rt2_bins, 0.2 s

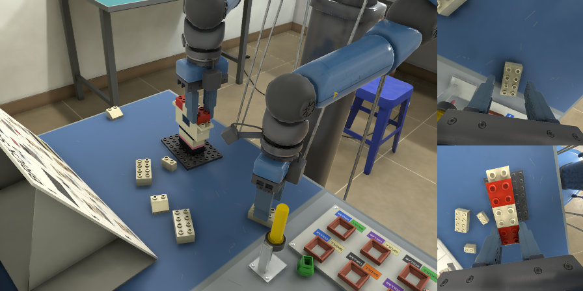R 323 -42 118, 0 0 -100, -99 17 0, 31. L 352 187 46, 0 0 -100, -96 -29 0, 52. Base. Camera 785 457 539, -58 -55 -59, -72 69 7

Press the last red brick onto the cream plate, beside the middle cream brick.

0 128 128 131 129 127 130 144 128 128 128 128 128 128 114 128 128 128
